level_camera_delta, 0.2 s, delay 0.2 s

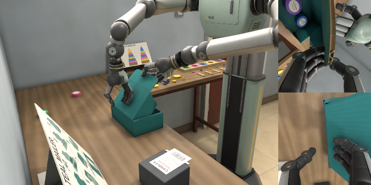R -110 436 997, -1 100 -2, 87 2 49, 42, tips 0 -31 145, 23 29 147, 0 29 147, -23 29 147. L 13 344 1070, -80 46 38, -58 -76 -31, 0, tips 0 10 143, 23 -7 145, 0 -6 146, -23 -6 145. Base. Camera 566, -2 37 93, 100 5 0

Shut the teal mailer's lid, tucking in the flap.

R501500499500499500499t500500500i500500500m500500500r500500500 L501508499485496527500t500491496i500509496m500505498r500502499 B500500500
